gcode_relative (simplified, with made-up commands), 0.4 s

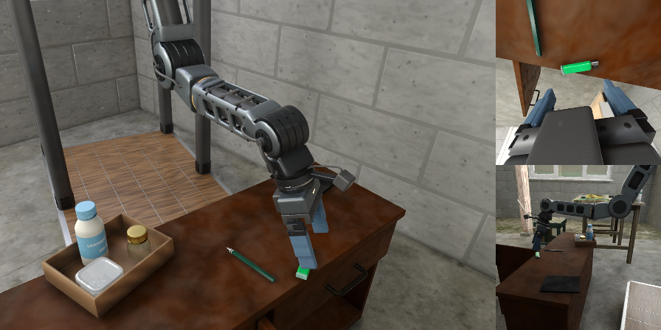R 889 102 66, 30 23 -93, -61 79 0, 94. Camera 1263 -293 528, -73 47 -50, 51 86 5

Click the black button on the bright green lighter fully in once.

G91 G1 X-1.7 Y7.2 Z-28.6 A0.0 B0.1 C-0.5 S94.0
